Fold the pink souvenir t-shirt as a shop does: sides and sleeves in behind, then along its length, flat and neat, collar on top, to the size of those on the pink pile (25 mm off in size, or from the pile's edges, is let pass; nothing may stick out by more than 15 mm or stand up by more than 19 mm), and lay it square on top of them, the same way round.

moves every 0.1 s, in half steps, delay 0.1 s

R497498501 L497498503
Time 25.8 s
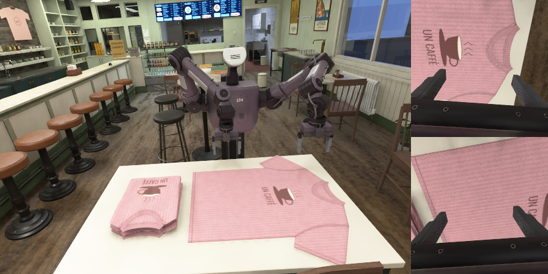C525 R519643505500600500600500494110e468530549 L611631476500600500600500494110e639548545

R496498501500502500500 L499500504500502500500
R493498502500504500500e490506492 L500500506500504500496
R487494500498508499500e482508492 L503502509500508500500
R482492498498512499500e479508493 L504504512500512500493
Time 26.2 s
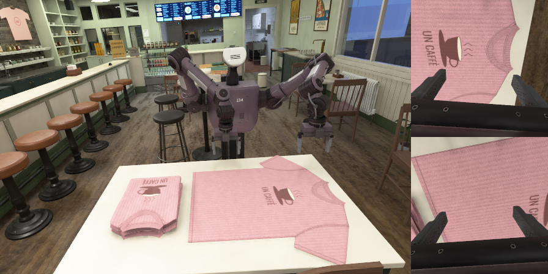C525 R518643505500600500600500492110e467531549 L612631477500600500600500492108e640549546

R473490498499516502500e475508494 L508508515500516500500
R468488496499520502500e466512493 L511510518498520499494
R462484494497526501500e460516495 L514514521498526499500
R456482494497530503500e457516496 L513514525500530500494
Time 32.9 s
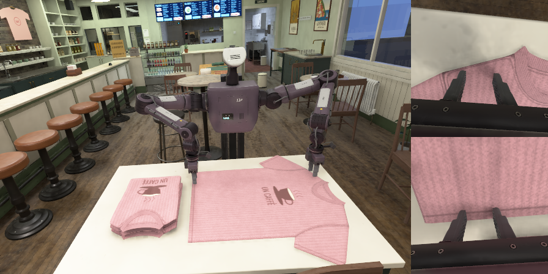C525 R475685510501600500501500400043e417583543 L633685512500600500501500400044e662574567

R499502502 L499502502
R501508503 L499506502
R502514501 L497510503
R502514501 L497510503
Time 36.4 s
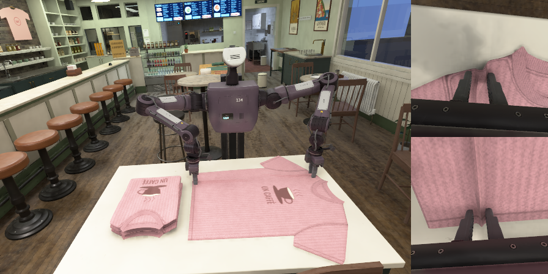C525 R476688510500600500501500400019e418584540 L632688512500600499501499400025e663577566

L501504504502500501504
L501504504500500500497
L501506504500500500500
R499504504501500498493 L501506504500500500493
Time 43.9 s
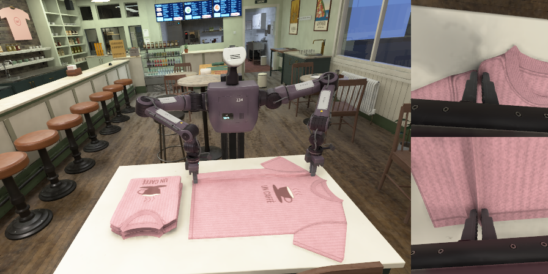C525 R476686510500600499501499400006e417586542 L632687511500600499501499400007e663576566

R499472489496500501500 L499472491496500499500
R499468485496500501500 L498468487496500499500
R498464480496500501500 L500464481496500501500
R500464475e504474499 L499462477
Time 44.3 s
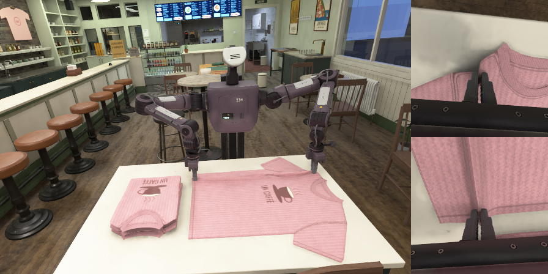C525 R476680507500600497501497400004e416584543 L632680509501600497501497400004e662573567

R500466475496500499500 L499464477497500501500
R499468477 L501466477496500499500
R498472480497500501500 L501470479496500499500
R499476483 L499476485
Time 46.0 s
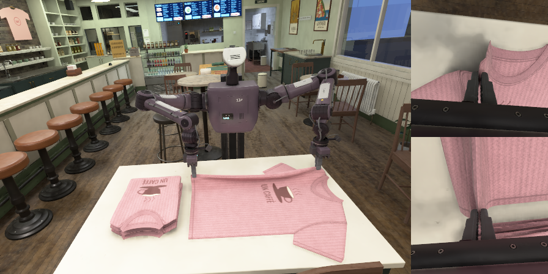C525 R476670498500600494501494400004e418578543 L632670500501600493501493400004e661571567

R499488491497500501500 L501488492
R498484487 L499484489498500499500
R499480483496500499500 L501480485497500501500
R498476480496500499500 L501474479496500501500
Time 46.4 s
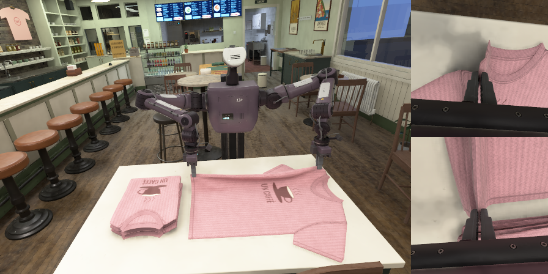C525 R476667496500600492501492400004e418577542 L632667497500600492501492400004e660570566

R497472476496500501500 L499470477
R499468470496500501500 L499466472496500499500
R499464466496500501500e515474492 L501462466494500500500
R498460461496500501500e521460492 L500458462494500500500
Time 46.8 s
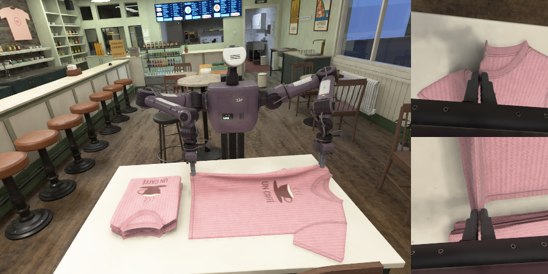C525 R476661489500599490501490401004e419575542 L633661491501599490501490401004e659568564

R501456460494500500500e521464494 L501456460494500500500
R501454460494500500500 L501454458494500500500
R497454459494500500500 L501454458494500500500
R497454457494500500500 L499454458494500500500
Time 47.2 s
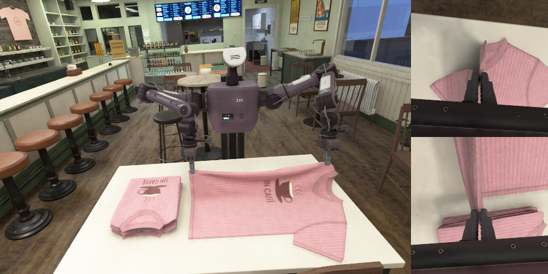C525 R476651480500599486501486401004e423568541 L633651482500599485501485401004e656563561

R499454458494500500500 L499454460494500500500
R499454460494500500500 L501452460494500500500
R499454460494500500500e527466494 L501452458494500500500
R499454458494500500500e532462494 L499454458494500500500
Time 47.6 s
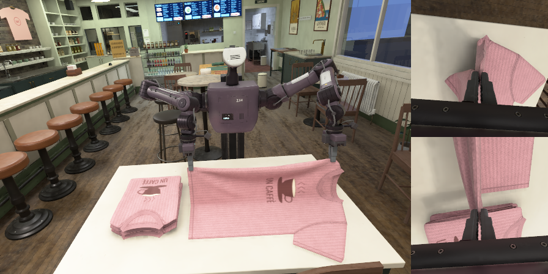C525 R476641470500598482501482402004e427564539 L633641472500598481501481402004e652558557

R499454460494500500500e528474490 L501456460494500500500
R498458461494500500500e523484489 L500458462
R497462465494500500500e523486489 L499460464496500499500
R497466470494500500500 L500464468494500498500
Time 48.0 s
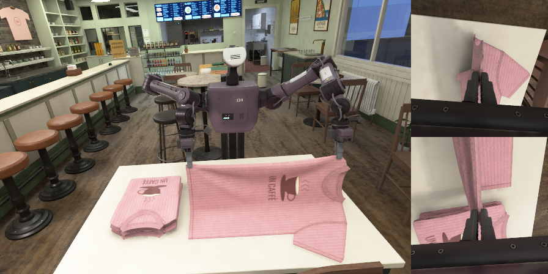C525 R476632461500597478501478403004e432558538 L633632463500598478501478402004e647553553

R498470474 L500468475494500500500
R499472479496500501500 L501472479
R499478483496500501500 L499478483
R498482487 L498482487496500499500
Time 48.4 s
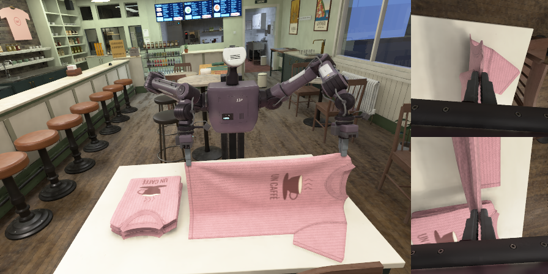C525 R476626455500597475501475403004e436555537 L633626456500597475501475403004e644550550

R499488491 L499486491
R497492495498500499500 L499490496
R498496499 L500494500
hold
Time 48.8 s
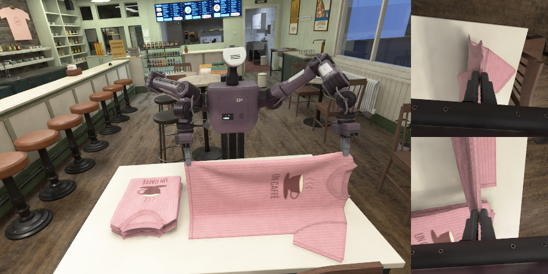C525 R476624453500597474501474403004e438554536 L633624454500597474501474403004e642549548

hold
hold
hold
hold
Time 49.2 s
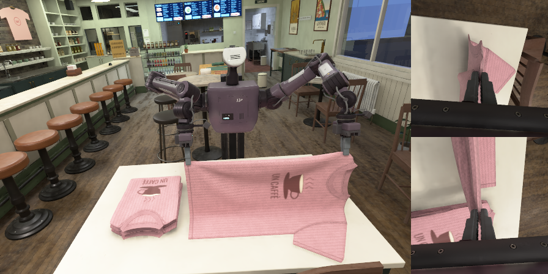C525 R476623453500596474501474404004e438555536 L633624454500597474501474403004e642549548

hold
hold
hold
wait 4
R498494499 L500494500
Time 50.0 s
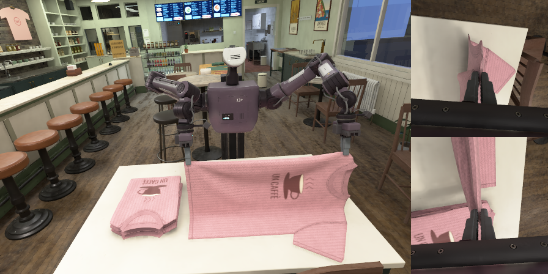C525 R476624453500596474501474404004e438555536 L633624454500597474501474403004e642549548

R497492497 L499490497
R496488492 L499486491
R496484488 L500482487
R496480486 L500478487
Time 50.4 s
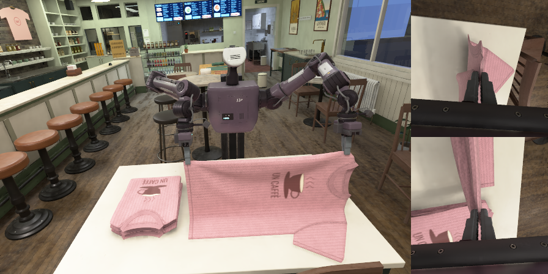C525 R476622451500596474501474404004e439554535 L634622452500597474501474403004e641549547

R496482486 L500478487
R497486491 L501484492e492504480
R497490495 L499490496e499510483
hold
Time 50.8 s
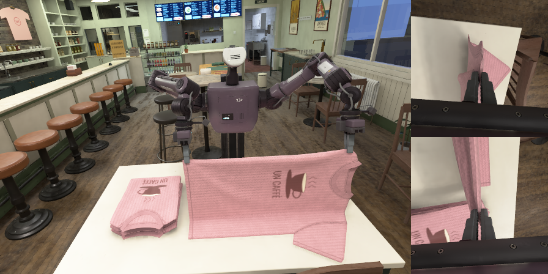C525 R475618448500597474501474403004e442553534 L634619450500597474501474403004e638548545

hold
hold
hold
hold
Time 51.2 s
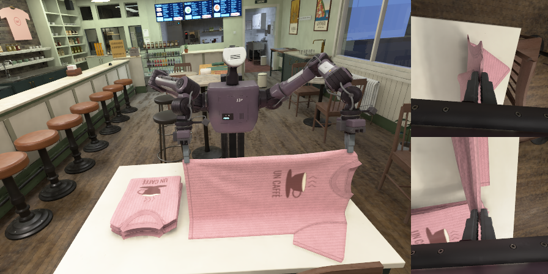C525 R475618448500596474501474404004e442553534 L634618449500597474501474403004e639548544

hold
hold
hold
hold
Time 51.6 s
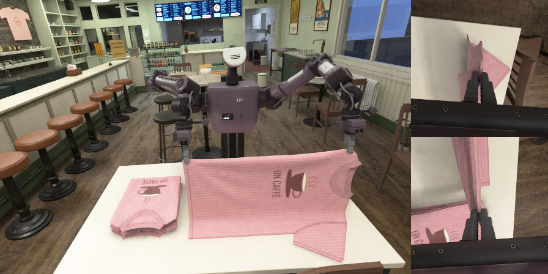C525 R475618448500596474501474404004e442553534 L634618449500597474501474403004e639548544

hold
hold
hold
hold
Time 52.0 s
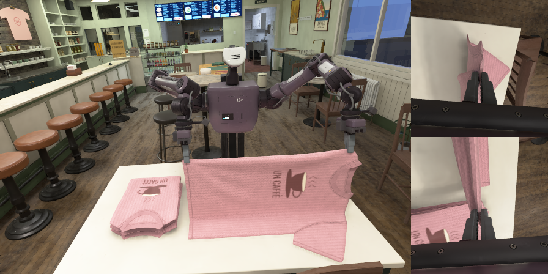C525 R475618448500596474501474404004e442553534 L634618449500597474501474403004e639548544

hold
hold
R497502503 L499500502
R497508503502500501500 L499504502
R496516505 L499512504
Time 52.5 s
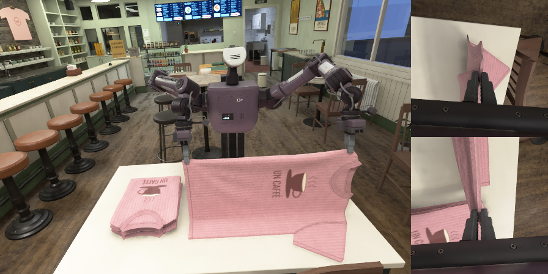C525 R475619448500597474501474403004e442553534 L634619449500597474501474403004e639549544

R498520506 L498520506
R497524508 L499524508
R499526510 L499524510
R498526514 L499524515
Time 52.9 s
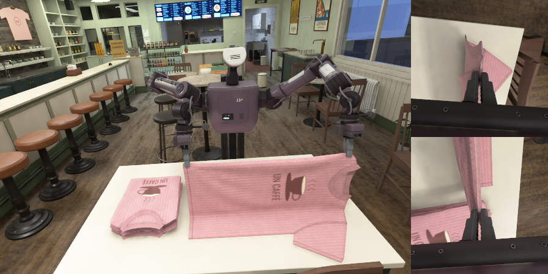C525 R475624448500597475501475403004e441554533 L634624450500597474501474403004e640550544

R498522518 L498522518
R498518527 L498516525
R498516533 L498514533
R497514535 L499514535
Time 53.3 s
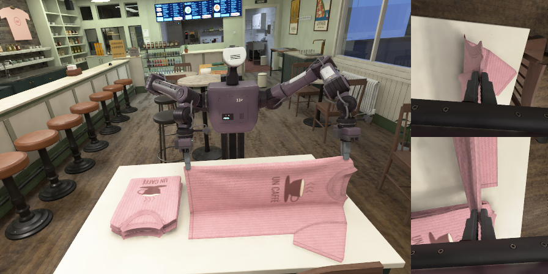C525 R475629453500597475501475403004e437557534 L634629454500597474501474403004e644552547

R499514535 L499514535
R498514533 L499514534
R498514531 L500514532
R498514531 L498514531
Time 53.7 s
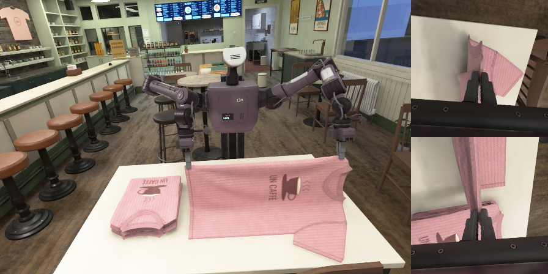C525 R475632460500597475501475403004e432558538 L634632461500597474501474403004e649555552

R498514531 L498512531
R497512528 L498510527
R497510522 L499508523
R497506516 L499504516
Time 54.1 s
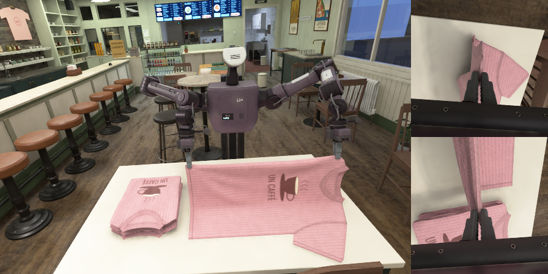C525 R475635465500597475501475403004e429560540 L634635467500597474501474403004e652558557

R499504510 L499502510
R498500506 L500500506
hold
hold
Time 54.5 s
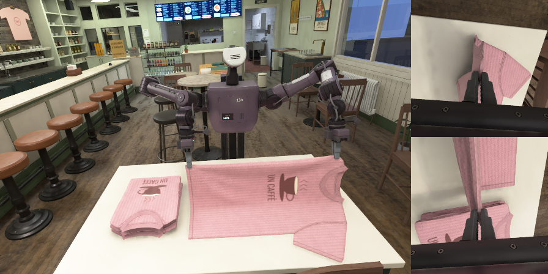C525 R475636467500597475501475403004e427560541 L634636468500597474501474403004e654559558

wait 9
R498496499 L498494499
R498492493 L500490494
R498484487 L501484485
R499478479 L499478479
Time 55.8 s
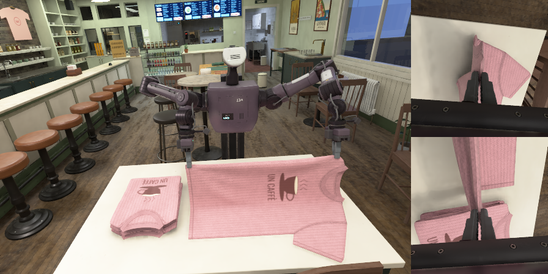C525 R475635466500597475501475403004e428560541 L634635468500597474501474403004e653559558

R499472470 L499472472
R499468466498500499500e530482485 L501466466
R498464461 L500462462
R499460460 L499460460
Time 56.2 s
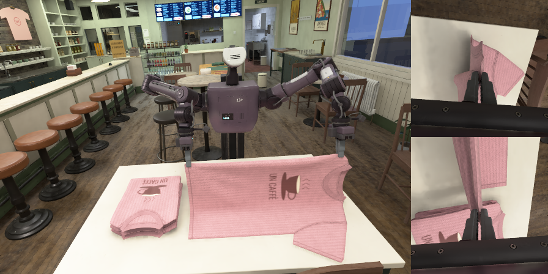C525 R475630460500597475501475403004e432557538 L634630461500597474501474403004e648554553

R501462460 L499462460
R499466464 L499466464
R497472470 L499470470
R499476477 L499474477
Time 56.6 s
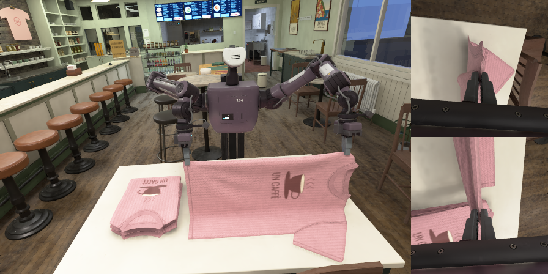C525 R475622450501597474501474403004e440554535 L634622452500597474501474403004e641550546

R499482485 L499480485
R498488493 L501488492
R496494499 L498494499
L499496502
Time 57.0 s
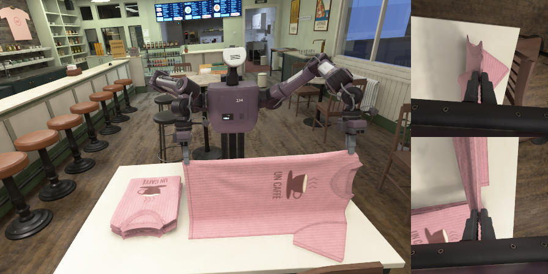C525 R475618446500597474501474403004e444553532 L634618447500597474501474403004e637548543

hold
hold
hold
hold
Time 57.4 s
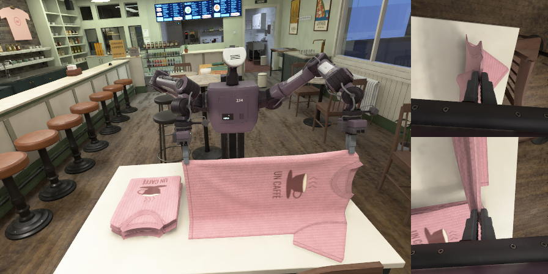C525 R475618446500597474501474403004e444553532 L634618447500597474501474403004e637548543

hold
hold
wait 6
R499524554 L500522557
R500550609 L499548611
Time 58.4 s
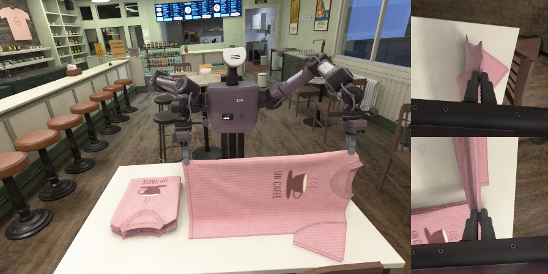C525 R475618446500597474501474403004e444553532 L634618447500597474501474403004e637548543

R500554635498502499500 L495554635
R501556625e433526550 L495554625
R500568589500500500500 L496568589e553570549
R498580558 L498580558
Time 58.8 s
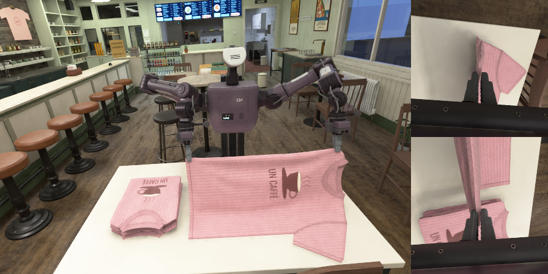C525 R475630471500596473500473404004e426558545 L634630473500596473501473404004e654559563

R498584546 L501582549
R499578548 L500576551e529570528
R500564546 L496564545e515540524
R498550533 L496550532e501500515
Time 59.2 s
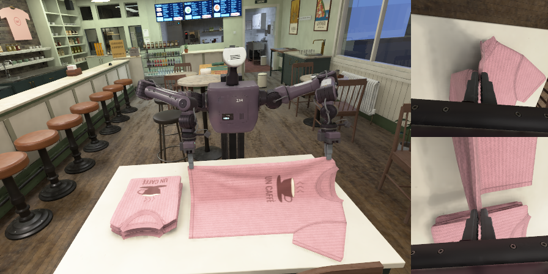C525 R475648482500597474501474403004e420566547 L633648484500597474501474403004e663576570

R497532516 L500530519e496486505
L500510506
L499500502
R499498502
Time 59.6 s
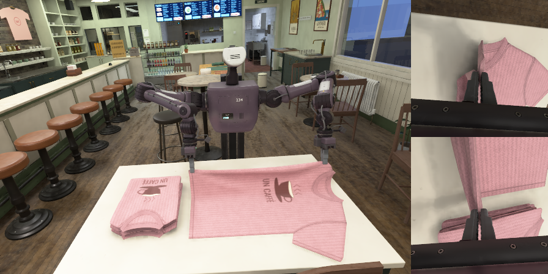C525 R475655486500596474500474404004e418569547 L633655488500597474501474403004e663575572

hold
hold
hold
hold
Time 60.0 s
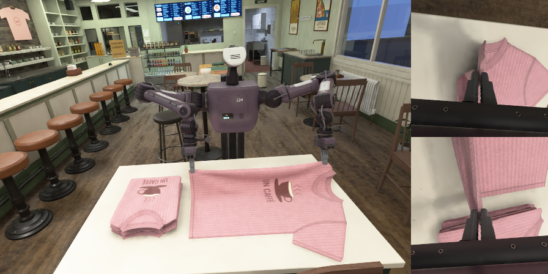C525 R475655486500596474501474404004e418569547 L633655488500597474501474403004e663575572

hold
R498498499 L503498503
hold
hold
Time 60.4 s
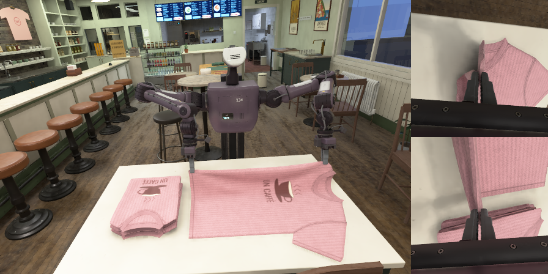C525 R475655486500596474500474404004e418569547 L633655488500597474501474403004e663575572

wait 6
R497494503500500500500 L499494504
R496490505 L499488502
R497482503 L500480500e497490497
R498474499 L500474500e492476497
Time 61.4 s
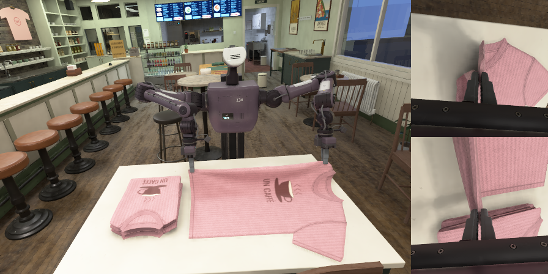C525 R475654486500597474501474403004e418569548 L633654488500597474501474403004e663575573

R499466496 L499466497e487466496
R498460493 L498460493e487468494
R497458491 L499458491e488474492
R498458487 L499458489
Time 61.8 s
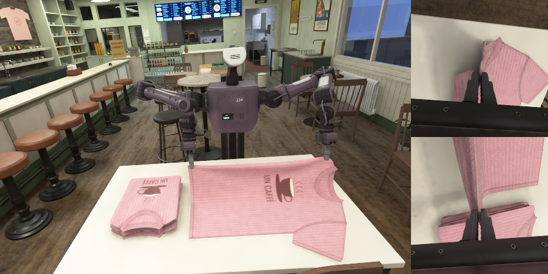C525 R475647485500597474501474403004e419566549 L633647486501597474501474403004e660568572

R499458483 L501458485
R500460481 L500458481
R499464479 L499462477
R497466476 L499466477
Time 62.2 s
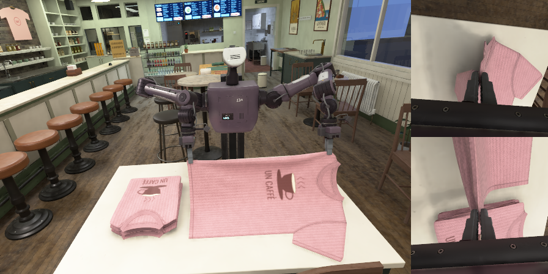C525 R475638481500597474501474403004e421563549 L633638483500597474501474403004e658563570

R499472479 L501472479
R499478483e516484490 L499478483
R500486487500500500500e513486492 L499484489
R498490493 L500488494
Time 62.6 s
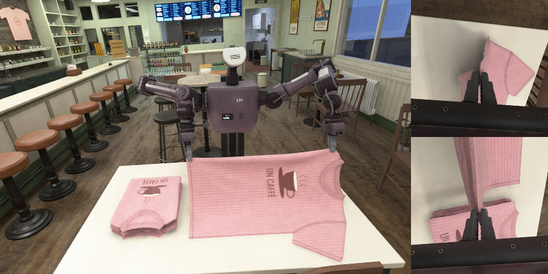C525 R475632476500597474501474403004e424560547 L633633477500597474501474403004e655558567

R497494497
hold
hold
hold
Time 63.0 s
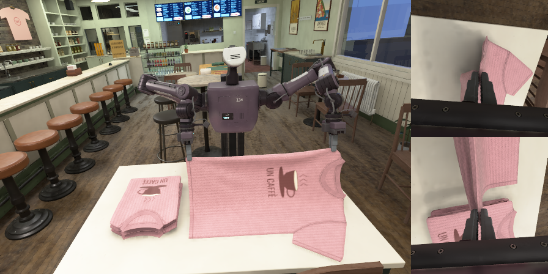C525 R475631474500597474501474403004e424559546 L633631476500597474501474403004e654557566

L499498502
R499500504
hold
R499498504
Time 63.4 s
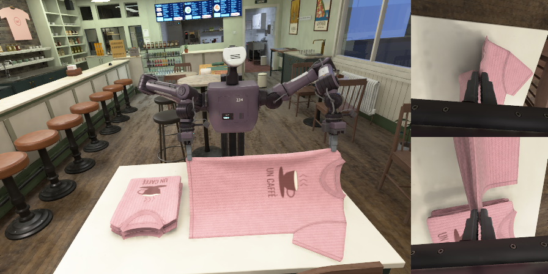C525 R475631474500597474501474403004e424559546 L633631476500597474501474403004e654557566

hold
hold
hold
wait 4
R498496499 L497496501
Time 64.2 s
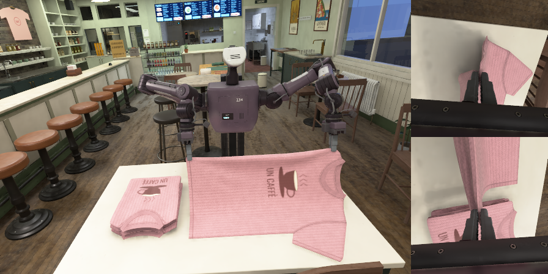C525 R475631475500597474501474403004e424559547 L633631476500597474501474403004e654557566

R499494496 L499492497
R499490491 L500488494
R497488489 L499486489
R499486485e516484495 L499484485
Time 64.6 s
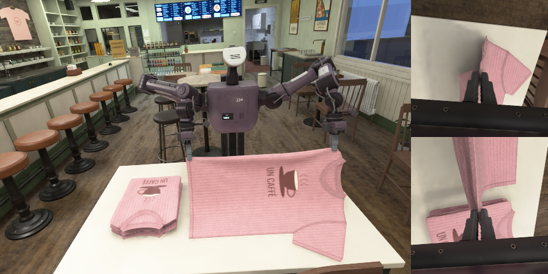C525 R475630473500597474501474403004e425558546 L633630475500597474501474403004e653556565

R498484480e522476497 L498482480
R497484476e524480491 L500484475
R499486470 L499486470
R499490466 L499488466
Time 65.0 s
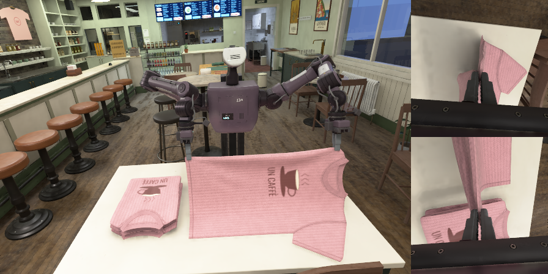C525 R475627468500597474501474403004e429554545 L634627469500597474501474403004e650553561

R498492461 L500490462
R497492463 L500492462
R499494466 L499494466
R499496470 L499496470
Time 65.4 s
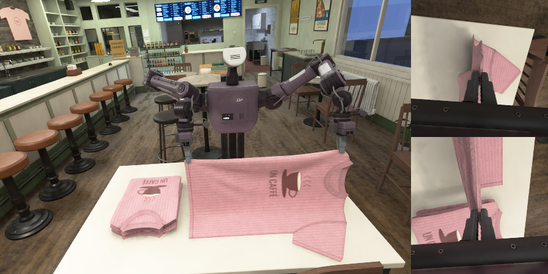C525 R475625459500597475501475403004e434553540 L633625460500597474501474403004e646550554

R498496474 L500496475
R499498479 L501496479
R499498483 L499496485
R497498489 L499496489
